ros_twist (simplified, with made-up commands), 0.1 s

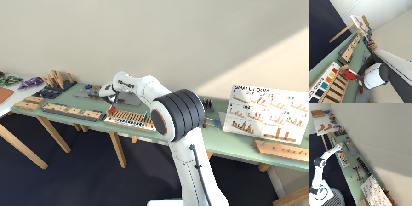R 699 440 110, 39 0 -92, 28 95 12, 0, tips 21 57 175, 23 76 178, 9 64 89, -14 61 79, -31 59 72. Camera 28 157 643, 78 -1 -62, -1 -100 0

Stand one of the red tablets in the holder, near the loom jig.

twist: {linear: {x: -0.010, y: 0.001, z: -0.051}, angular: {x: 0.09, y: 0.00, z: -0.17}}
gripper: {position: 0.000}
thumb: {thumb_x: 0.000, thumb_y: 0.000, thumb_z: 0.000}
index: {index_x: 0.000, index_y: 0.000, index_z: 0.000}
middle: {middle_x: 0.000, middle_y: 0.000, middle_z: 0.000}
ring: {ring_x: 0.000, ring_y: 0.000, ring_z: 0.000}
little: {little_x: 0.000, little_y: 0.000, little_z: 0.000}
